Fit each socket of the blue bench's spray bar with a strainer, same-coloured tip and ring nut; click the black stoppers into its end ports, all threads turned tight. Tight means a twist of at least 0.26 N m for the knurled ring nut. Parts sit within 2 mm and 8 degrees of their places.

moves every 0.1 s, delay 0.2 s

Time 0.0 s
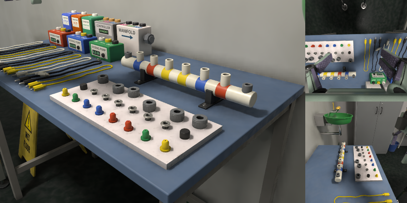C525 R426513417500600500431500573120e344487431

hold
B503497500
B511489500
B521479500
B529471500
B533468500
B531471501
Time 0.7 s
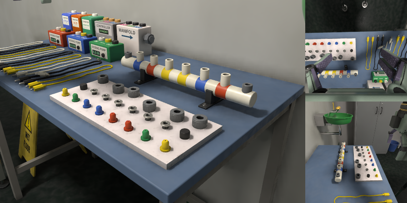C525 R436513417500600500431500573120e354487430

B524477501
B513487500
hold
hold
hold
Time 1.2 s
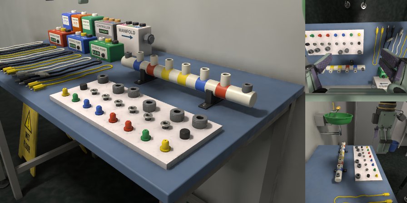C525 R451513417500600500431500573120e368487430

hold
hold
hold
R501503500500489500460
R502507500500476500460
R503513500500462500460e495493494
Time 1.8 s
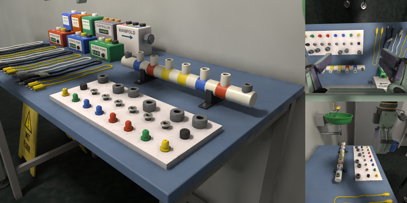C525 R450513417500600500430500572120e367486430

R504518499500451500500e498500499
R505523499500446500500e502509506
R507527499500444500460e502510507
R507529499500445500460e502509506
R508530499500444499460e503511507
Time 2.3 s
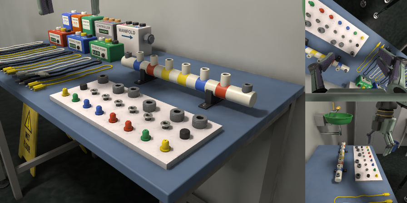C525 R452521417500600500400500502103e367486430

R508530499500443499460e505517511
R507530500500444500460e506517511
R507530499500443500460e505510507
R507530499500443500468e504510506
R507529499500443500500e506514508
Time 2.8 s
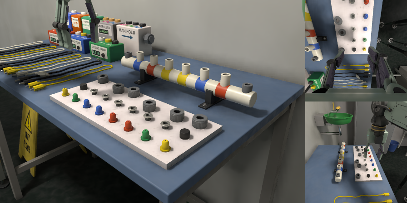C525 R456535416500600500435500424062e369492433

R507528499500445500500e505512507
R506524499500444500500e505512507
R504519499501445500500e503504503
R503514500501455499500e501502501
R502510500500467499500e501508503
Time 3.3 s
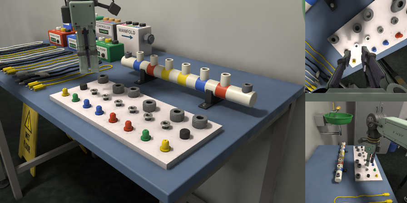C525 R459551416500600500538500407030e372498437

R501504500500482500500e502510504
R500501500
hold
hold
R500507500
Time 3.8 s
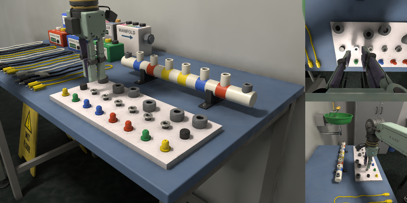C525 R460554416500600500571500430030e373500438

R499515500
R499521500
R500521500
R500515499
R500508500
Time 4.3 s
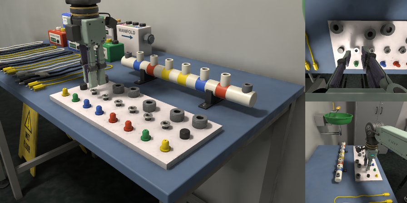C525 R460559416500600500571500430030e373502439

hold
hold
R500500500500500500485
hold
hold
